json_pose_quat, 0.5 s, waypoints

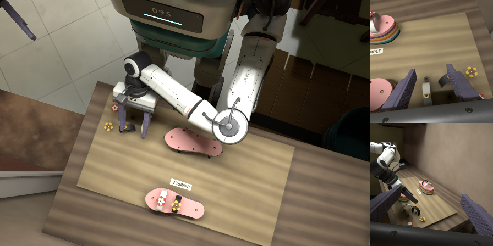R 327 -372 337, 52 84 -18, 84 -54 -10, 128. L 411 -42 111, 60 0 -80, 0 -100 0, 65. Base. Camera 491 167 1072, -15 -5 -99, -29 96 -1
{"right": {"position": [0.327, -0.372, 0.337], "rotation": [0.340, -0.688, -0.340, -0.545], "gripper": 0.128}, "left": {"position": [0.411, -0.042, 0.111], "rotation": [0.000, 0.949, -0.001, 0.317], "gripper": 0.065}, "base": [0.000, 0.000, 0.000]}

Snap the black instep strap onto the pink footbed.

{"right": {"rotation": [0.340, -0.687, -0.340, -0.545]}, "left": {"position": [0.410, -0.080, 0.099], "rotation": [-0.069, 0.926, 0.204, 0.310]}}
